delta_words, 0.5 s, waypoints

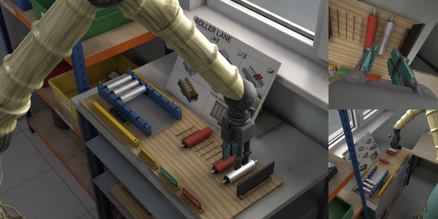R 159 1022 1028, -1 100 1, 60 1 -80, 36. Camera 1128, -3 63 78, 100 5 0

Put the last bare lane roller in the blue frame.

R right 19 down 55 away 17 tipaway 0
